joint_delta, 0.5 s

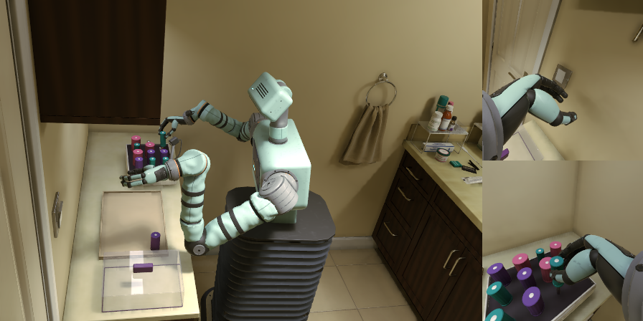R joints 5 53 18 138 68 -94 118, 452 -342 1006, 50 49 -72, 71 -71 1, 19, tips 13 22 104, 18 54 106, 3 53 105. L joints 55 14 10 132 32 -130 128, 541 266 1212, 89 -30 -33, -35 -93 -11, 31, tips 13 -17 104, 18 -61 105, 4 -61 105. Torso joints 228. Base. Camera 431 1388 2013, -16 -83 -53, -99 10 14

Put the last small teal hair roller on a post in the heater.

R463445484494425564443485t500508499i500494499m500497499 L500500500500500500500499t500500500i500500500m500500500 B500500500
